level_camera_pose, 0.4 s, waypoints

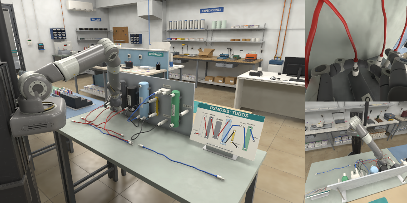R -304 592 1558, -11 86 49, -69 -42 59, 6, tips 0 -17 158, 30 91 177, 0 13 161, -30 92 177. Base. Camera 670, 0 31 95, 100 1 0
R424648639489586549431458559006t500500500i500500500m500500500r500500500 B500500500

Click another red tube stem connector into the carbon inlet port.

R425648641489586549431457559000t500511494i500502500m500481489r500501500
